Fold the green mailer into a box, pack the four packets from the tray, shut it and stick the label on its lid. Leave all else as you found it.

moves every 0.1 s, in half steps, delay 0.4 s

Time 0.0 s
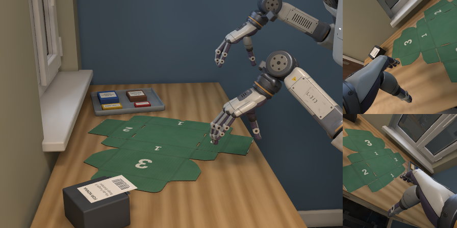C520 R555591617500600500400500493096t515488623i521606624m504606625r487607622l472604602e654577620 L543617520500600500600500507096t515512623i521394624m504394625r487393622l472396602e615608465

hold
B500497500
B500487500
B500474500
B500461500
B500451500
B500442500
B500436500
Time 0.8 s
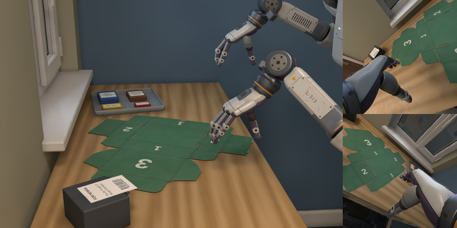C520 R555590619500600501400500493096t515488623i521606624m504606625r487607622l472604602e653577622 L543617522500600500600500507096t515512623i521394624m504394625r487393622l472396602e615608467

B500433500
B500433500
B500436499
B500441499
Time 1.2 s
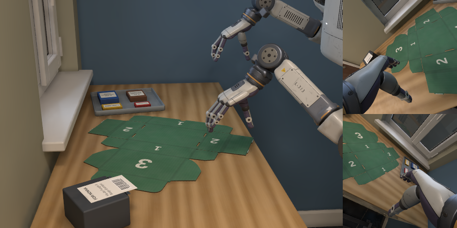C520 R554591642500600500400500493096t515488623i521606624m504606625r487607622l472604602e652577641 L541617544500600500600500507096t515512623i521394624m504394625r487393622l472396602e614608486

B500449500
B500459500
B500471500
B500483500
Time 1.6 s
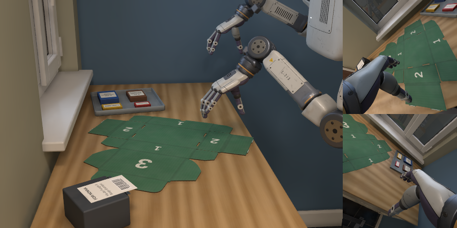C520 R552591669500600500400500493096t515488623i521606624m504606625r487607622l472604602e650577668 L540617572500600500600500507096t515512623i521394624m504394625r487393622l472396602e612608513

hold
hold
hold
hold
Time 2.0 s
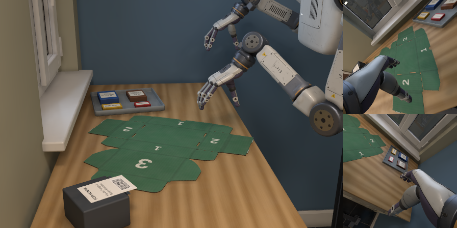C520 R551591686500600500400500493096t515488623i521606624m504606625r487607622l472604602e649577686 L538617588500600500600500507096t515512623i521394624m504394625r487393622l472396602e610608531

hold
hold
hold
hold
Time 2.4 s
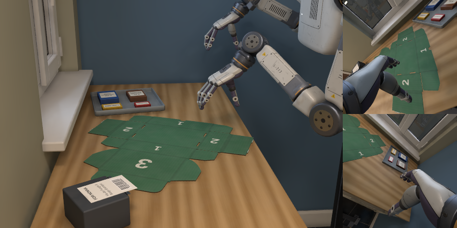C520 R551590685500600500400500493096t515488623i521606624m504606625r487607622l472604602e649577688 L538617587500600500600500507096t515512623i521394624m504394625r487393622l472396602e610608533

hold
hold
hold
hold
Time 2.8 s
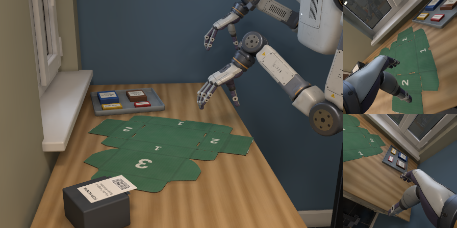C520 R551591686500600500400500493096t515488623i521606624m504606625r487607622l472604602e649577688 L538617588500600500600500507096t515512623i521394624m504394625r487393622l472396602e610608533

R497502497
R491508492496498500500
R480514485493494501500e481514499
R469520480488492502500e472522495
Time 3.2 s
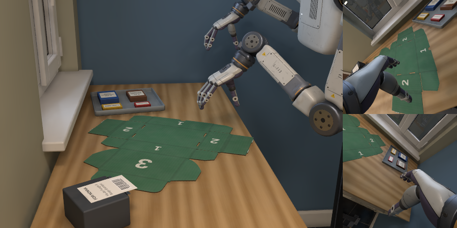C520 R551591685500600500400500493096t515488623i521606624m504606625r487607622l472604602e649577688 L538617588500600500600500507096t515512623i521394624m504394625r487393622l472396602e610608533

R462524473488488503500e462528493
R454528465486486503500e455530494
R445530455483484504500e446532494
R436532445481482503500e436532492
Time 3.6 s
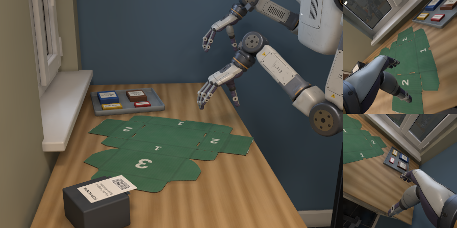C520 R549593683500600497400499491096t515488623i521606624m504606625r487607622l472604602e648578688 L539617588500600500600500507096t515512623i521394624m504394625r487393622l472396602e610608533

R430534435481478503500e429534489
R425534427481474503500e420532488
R420530416483472504500e414528488
R417528408485470505500e408524487
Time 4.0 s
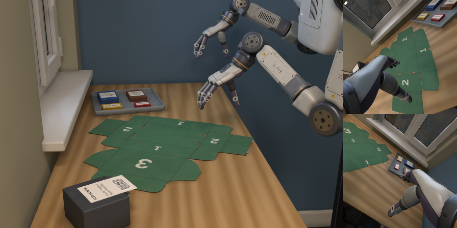C520 R539598676499599486402496482096t515488623i521606624m504606625r487607622l472604602e639583687 L539617588500600500600500507096t515512623i521394624m504394625r487393622l472396602e610608533

R418524402487468505500
R417522398490468504500
R420518397493466506500e396504484
R424516398498466506500e395494486
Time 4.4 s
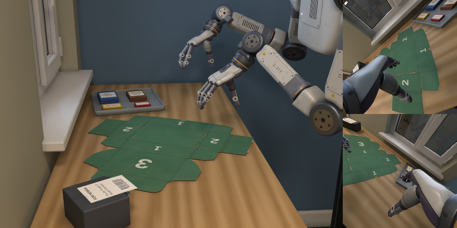C520 R524604661500597475407491465096t515488623i521606624m504606625r487607622l472604602e623589685 L538617588500600500600500507096t515512623i521394624m504394625r487393622l472396602e610607533

R428512402500466504500e397486487
R432510408504468506500e398478485
R437508417508470506500e403472487
R441508429512472507500e408466487
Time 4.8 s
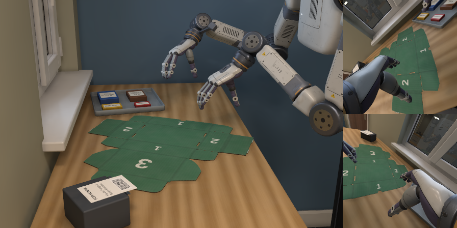C520 R508609641504595469417486446096t515488623i521606624m504606625r487607622l472604602e604592683 L538617588500600500600500507096t515512623i521394624m504394625r487393622l472396602e610608533

R446508442515474506500e414460488
R450506455515476506500e422456489
R451506466517480507500e430454492
R455504479517482507500e438454493
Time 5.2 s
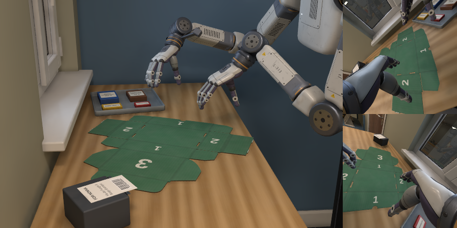C520 R495611624508596475431487429096t515488623i521606624m504606625r487607622l472604602e583588680 L538617588500600500600500507096t515512623i521394624m504394625r487393622l472396602e610608533

R459502489517486507500e446456494
R462500497517488507500e454458496
R467500501517490507500e460462496
R472498505515492506500e469466496
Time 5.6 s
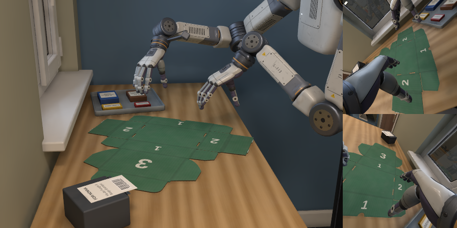C520 R485612616507599487444493418096t515488623i521606624m504606625r487607622l472604602e567580678 L538617588500600500600500507096t515512623i521394624m504394625r487393622l472396602e610608533

R475498507511494505500e476472496
R482498507507496503500e482478497
R490500504506498502500e489486500
R495500502
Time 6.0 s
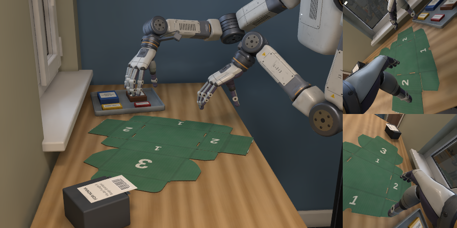C520 R478613616504600497450500413096t515488623i521606624m504606625r487607622l472604602e557571677 L538617588500600500600500507096t515512623i521394624m504394625r487393622l472396602e610608533

hold
hold
hold
L500500500500502500500
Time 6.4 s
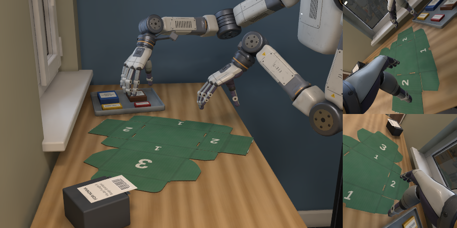C520 R474612618502600504453504412096t515488623i521606624m504606625r487607622l472604602e554567677 L538617588500600500600500507096t515512623i521394624m504394625r487393622l472396602e610607533

L499502497500506500500
L497506492500514500500e488504471
L494508484498526499500e478504449
L493510480498536499500e469502430
L494510474498544499500e465496414
L497508466498550499500e460490399
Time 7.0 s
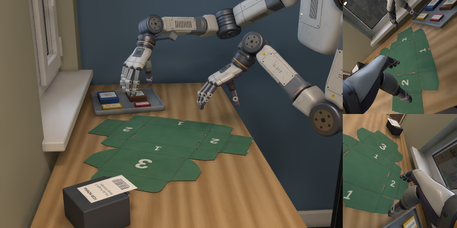C520 R474612618502600504453504412096t515488623i521606624m504606625r487607622l472604602e553567677 L538617588500600500600500505096t515512623i521394624m504394625r487393622l472396602e610608532

L500502459496554498500e458480389
L505496452496556498500e457472382
L509492447499556497500e459462381
L514486445500554496500e465456383
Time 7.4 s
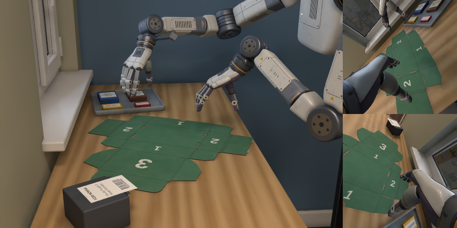C520 R474612618502600504453504412096t515488623i521606624m504606625r487607622l472604602e553567677 L537619584500600499599500483096t515512623i521394624m504394625r487393622l472396602e605608520

L518480447500548496500e470448392
L521476450500542496500e475446405
L521478455502536496500e483450417
L520480463502528494500e489456434
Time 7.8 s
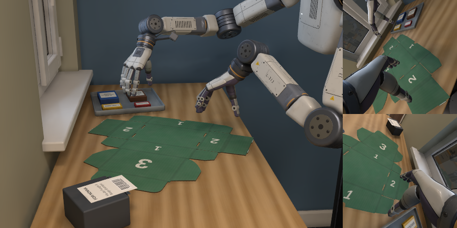C520 R474612618502600504453504412096t515488623i521606624m504606625r487607622l472604602e553567677 L538619575500600496586498449096t515512623i521394624m504394625r487393622l472396602e596603498

L516484472502520496500e493466454
L510488482501512498500e495476472
L505494493501506498500e497490486
L501498498
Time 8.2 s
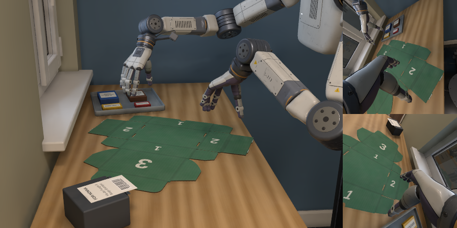C520 R474612618502600504453504412096t515488623i521606624m504606625r487607622l472604602e553567677 L541615566501600496569496428096t515512623i521394624m504394625r487393622l472396602e591593479

hold
hold
hold
R500502500 L500502500
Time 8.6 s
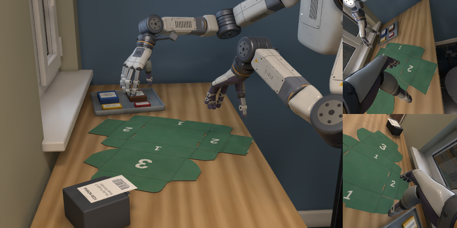C520 R474612618502600504453504412096t515488623i521606624m504606625r487607622l472604602e553567677 L544612561502600497559496419096t515512623i521394624m504394625r487393622l472396602e590588472

R500512500e500512500 L500514500e499514502
R500530500e500530500 L499530502e499530502
R500548500e501544498 L500548500e502546501
R500556500e501550498 L500556500e504548500
R500556500e501550498 L500556500e504548500
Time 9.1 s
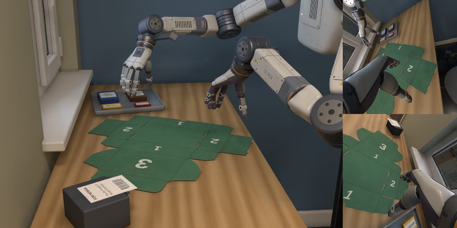C520 R474612618502600504453504412096t515488623i521606624m504606625r487607622l472604602e553567677 L544612561503600497559496419096t515512623i521394624m504394625r487393622l472396602e590588472

R500550500e501548498 L500550500e502546501
R500544500e498544499 L500544500e500544500
R500544500e500544500 L500542500e500544500
R500542500e500542500 L500542500e498544499
